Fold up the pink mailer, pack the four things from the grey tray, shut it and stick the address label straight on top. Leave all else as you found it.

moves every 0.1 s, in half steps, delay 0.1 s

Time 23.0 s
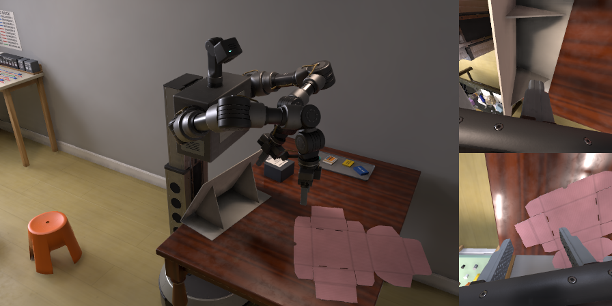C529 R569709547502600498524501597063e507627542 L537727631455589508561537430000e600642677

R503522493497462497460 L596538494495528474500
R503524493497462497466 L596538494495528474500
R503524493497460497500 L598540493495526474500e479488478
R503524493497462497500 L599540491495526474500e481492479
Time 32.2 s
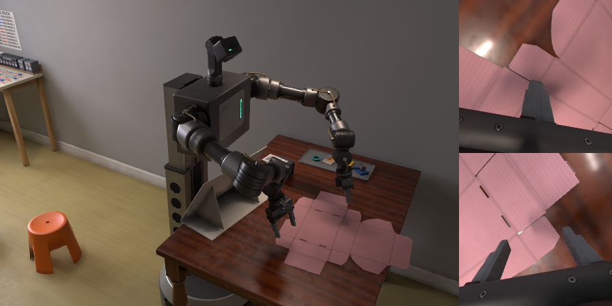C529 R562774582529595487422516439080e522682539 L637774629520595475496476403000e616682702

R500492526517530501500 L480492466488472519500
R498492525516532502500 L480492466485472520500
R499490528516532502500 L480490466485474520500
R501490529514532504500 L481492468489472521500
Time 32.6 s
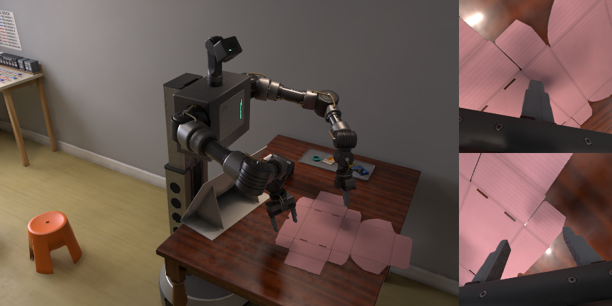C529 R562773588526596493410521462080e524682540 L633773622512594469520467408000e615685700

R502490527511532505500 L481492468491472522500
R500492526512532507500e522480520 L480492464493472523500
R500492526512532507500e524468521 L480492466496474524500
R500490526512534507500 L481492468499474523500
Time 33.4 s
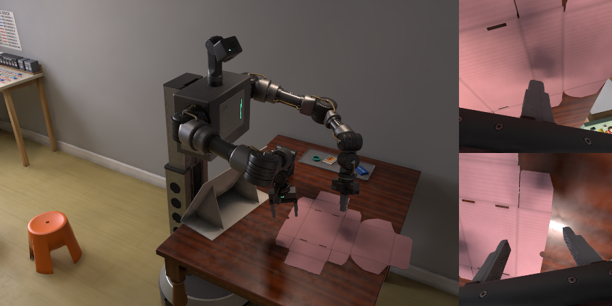C529 R563769599516599501402516513080e530678546 L624769607493593463566477428000e611690690

R501490529512532507500 L481490468496474524500
R499492528512534507500 L480492466496472524500
R499492523511530505500 L481492466496472524500
R500494515507518503500 L480492466496474524500
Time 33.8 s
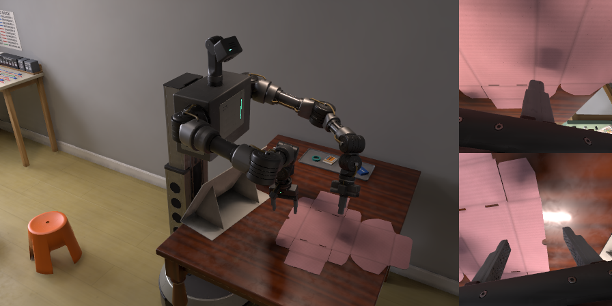C529 R563767605512599506408509538080e532679548 L620767600484590459582489444000e608692685

L482492471497476523500
L489494480498484514500
R500500500500500500500
hold
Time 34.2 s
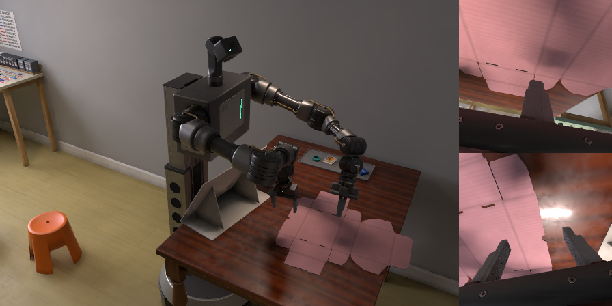C529 R563766606511599507410507543080e532679549 L617766595478587455590500457000e606694681

hold
R514540504494500504500 L503536488497500492500
R530580506489500506500e532546548 L507574477495500487500
R536596506488500508500e536554560 L511592472495500487500
R535590504488500508500e531552561 L513584473493500486500
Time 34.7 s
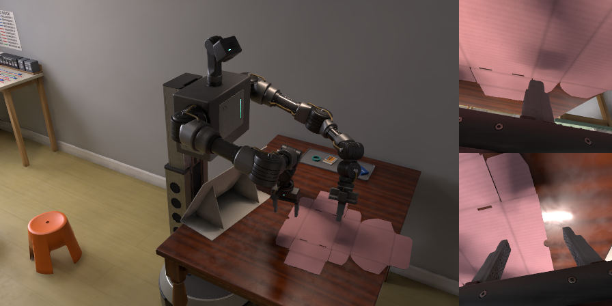C529 R566775607509600504410506543080e536684554 L617773592482587453590495457000e603698678

R519566501491500505500e519540543 L507562483496500490500
R506538500 L502536496
R500520500 L500522500
R499512502 L500520500
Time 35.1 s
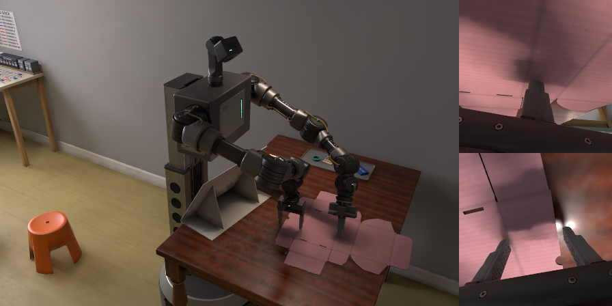C529 R571789607504600498410505543080e540693563 L619787589488586451589488457000e597705673

R500506500 L500516500
L500516500
R506502496
R514502493
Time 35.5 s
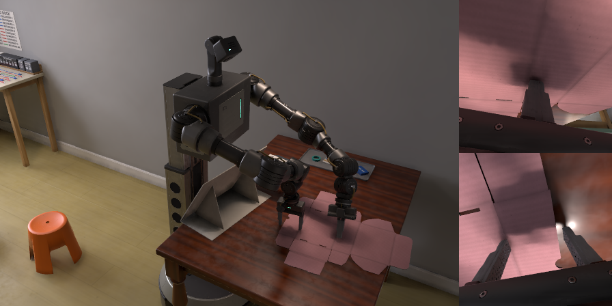C529 R570790608505600498410505543080e540694563 L619789589488586450589488457000e595706671

R519502491
R516502492 L499516502
R511502494
R510500496
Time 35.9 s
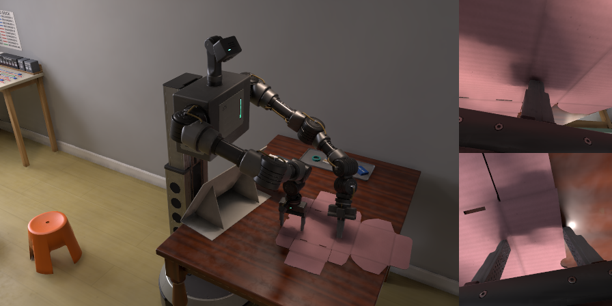C529 R572791607504600498410504543081e540694563 L619789589488586450589487457000e595706671

R510492496
R510482496
R511468494
R514454493
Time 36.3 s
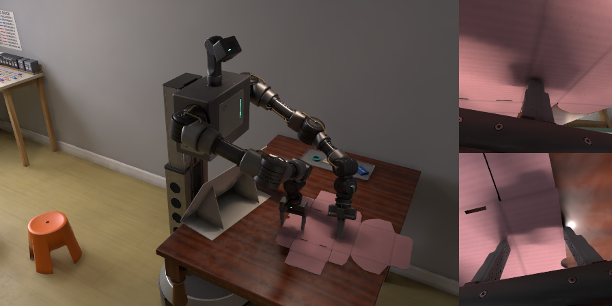C529 R573789607504600498410504543081e540692563 L619789588488586450589487457000e596706671

R521438491
R526428489e508440497
R534418486e509412499
R543414481e506410502
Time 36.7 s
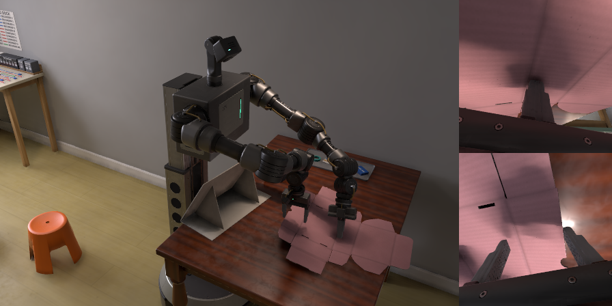C529 R575776606503600498410504543082e541683561 L619789588489586450589487457000e595706671

R550416478e503414503
R548428479498500495500e502426510
R503468493493500486500e493456495
R456508508488500476500 L497516503
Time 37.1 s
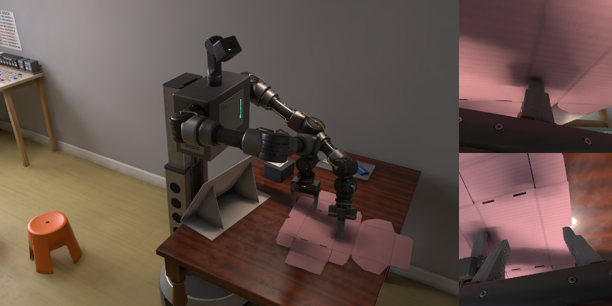C529 R582760602504600498410505543080e542665563 L619789588489586450589487457000e595706671

R447532508495500474500
R458540502503498477500
R468544498506496481500
R470548499504496480500e477560462
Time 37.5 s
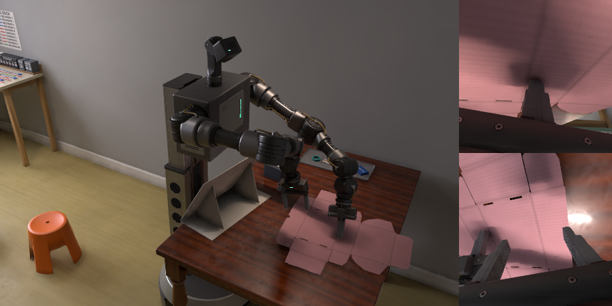C529 R573763603522597494412523542080e539668557 L619789588488586450589487457000e596706671

R470560494497498475500
R474572489492500473500
R486566492487500473500
R497550497488500476500
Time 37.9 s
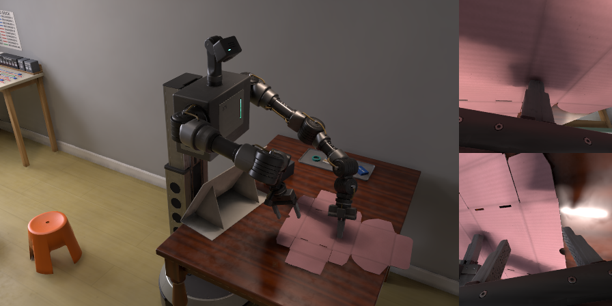C529 R567776602539592493417539540080e535683553 L619789588488586450589487457000e595706671

R500528500494500484500
hold
hold
hold
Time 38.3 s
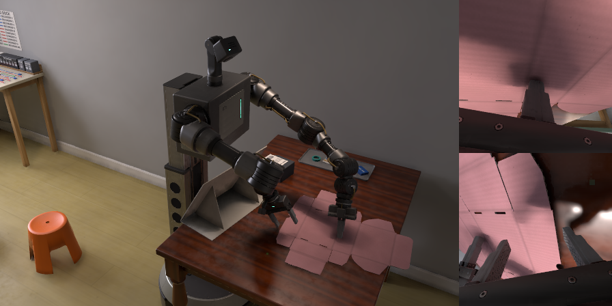C529 R566783602550586488422550537080e535692555 L619789588488586450589487457000e595706671

hold
hold
R503502497
R505502498
hold
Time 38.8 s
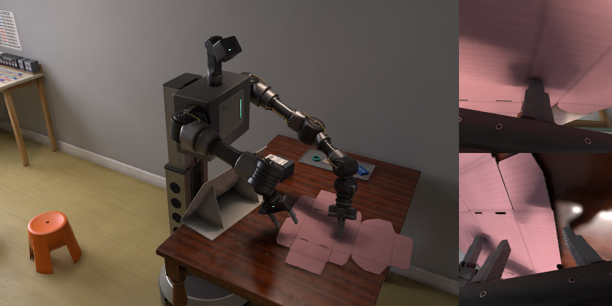C529 R566783602550586488422550537080e535692555 L619789588488586450589487457000e595706671

R503502499
hold
hold
R516506492 L497508503
R530510486 L494500504503500503500
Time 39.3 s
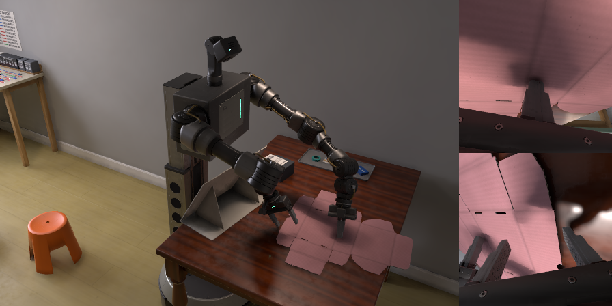C529 R567783602550586488422550537080e535692555 L619789588488586450589487457000e595706671

R522508489 L485488509506500511500
L470476516509500519500
L448476531513500527500
L431490545516500530500
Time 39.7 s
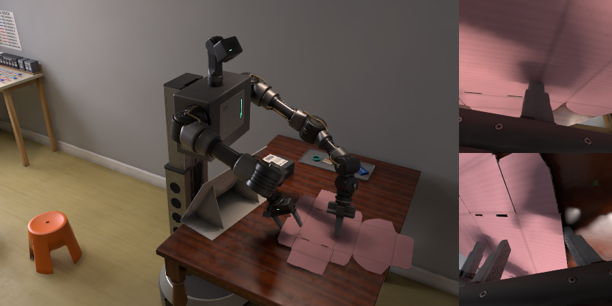C529 R571784600549586488422550537080e533693553 L615786591480587454590498457000e596704671

L443510537514500530500
L467522521511500526500e464496451
L482522506
R501500498 L496514500503502503500
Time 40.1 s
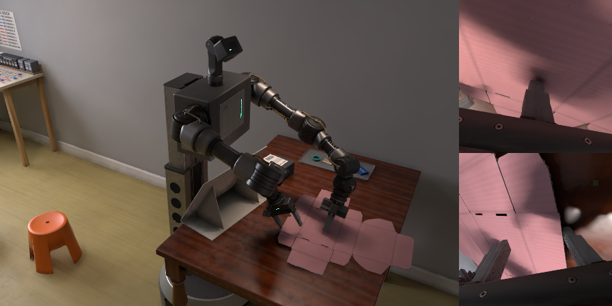C529 R571784600549586488422550537080e533692553 L605788597463585462589520458000e595704669

R504490502 L497516503
R510478502 L498518504
R519464497e510464502
R528456490500500500500e510452496
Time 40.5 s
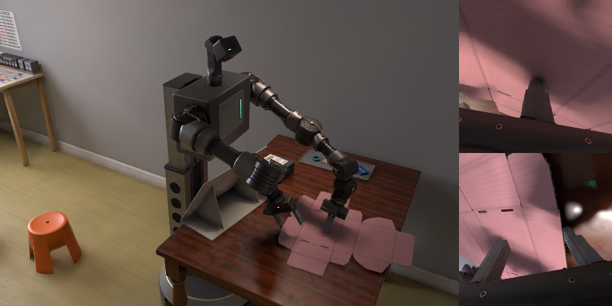C529 R571781600549586488422550537081e534691553 L605789597462584462588520457000e591704664

R537454483
R545456480
R556468474
R563480468
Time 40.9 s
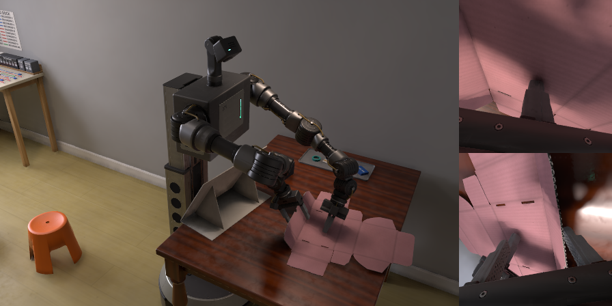C529 R578772597549587488421549537081e534682552 L605789597462585462588520457000e591704664

R566496467
R568510467e497506497
R561528469e500514500
R552534474
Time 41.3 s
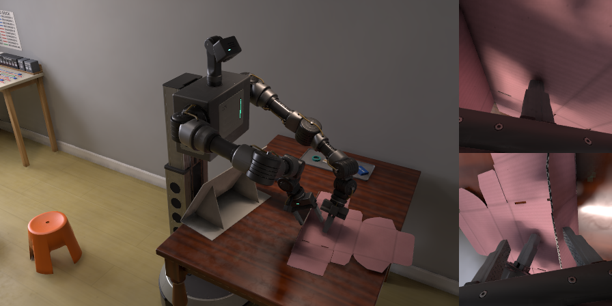C529 R591772590549587488421549537080e533680550 L605789597463585462588520457000e591704664

R533532483
R517526490
R509524493
R509526493
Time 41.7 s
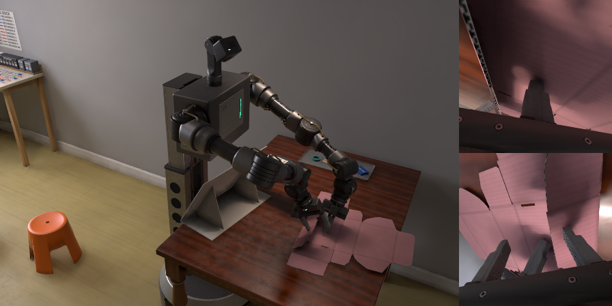C529 R597776588549586488422549537080e533683551 L605789597463585462588520457000e591704664

R509528493
R509532493
R509532493
R509532495
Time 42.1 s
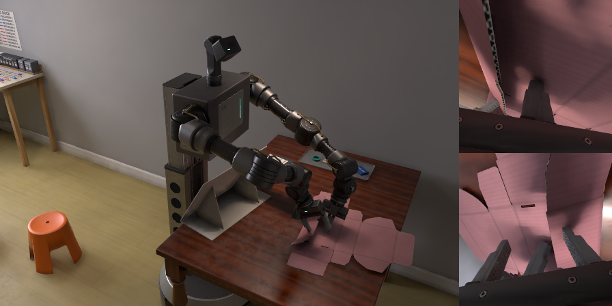C529 R598777587548587488421549537079e534685551 L605789597463585462588519457000e591704664

R507532494
hold
hold
hold
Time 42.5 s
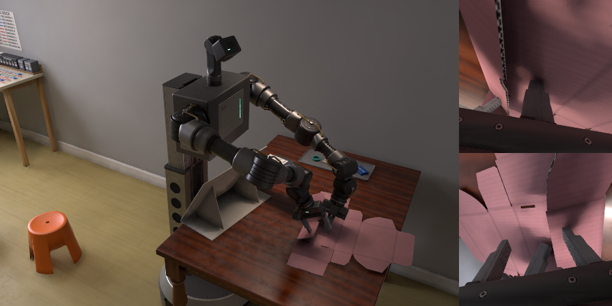C529 R598778587548587488421549537079e534685551 L605789597463585462588519457000e591704664

hold
hold
hold
R502522496
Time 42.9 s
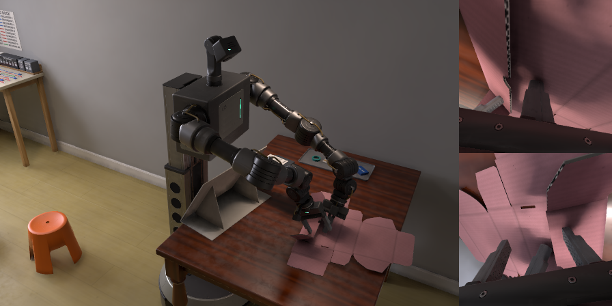C529 R598779587549587488421549537079e534686551 L605789597463585462588520457000e591704664

R501522498
R501522498
R498522499
R498520499
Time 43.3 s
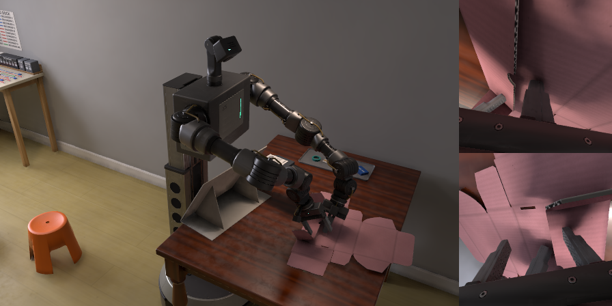C529 R599780587549586488422550537079e534687552 L605789597463585462588520457000e591704664

hold
hold
hold
hold
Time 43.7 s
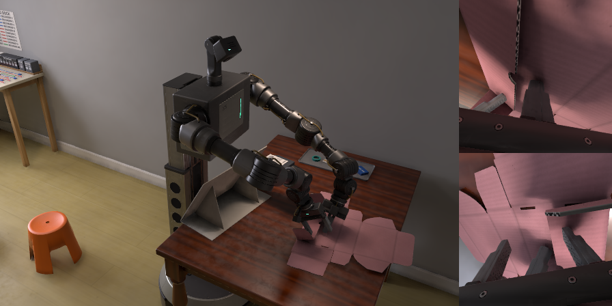C529 R599780587549586488422550537079e534687552 L605789597463585462588520457000e591704664

R488488504
R476462510e498466488
R465450516
R457450519
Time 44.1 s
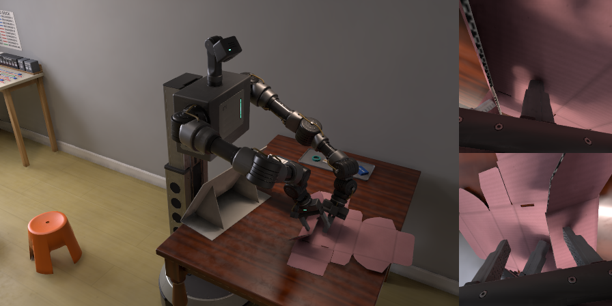C529 R595775588549586488422550537080e533684550 L605789597462584462588520457000e591704664

R457448519
R462446514500498500500 L495514502502500501540
R467464491494486504500 L490496502496498498540e535512547
R470484468488472508500 L487476499491498496540e560516590
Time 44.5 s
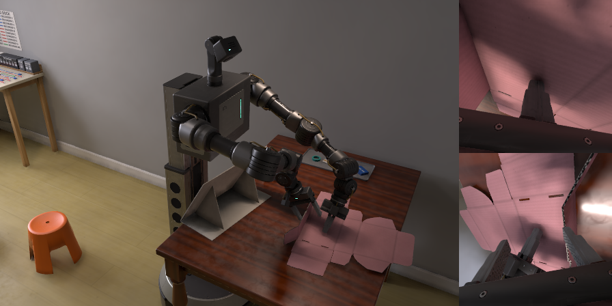C529 R586763592550586488421550535080e532676549 L604789597462584462588521458006e591704664

R476496458487466510500 L490476492480500492540
R482498460488466508520 L485486489472498489540
R490498461488466508500e469484470 L482494492468496489540
R503500467487466510500 L482498492470498490540
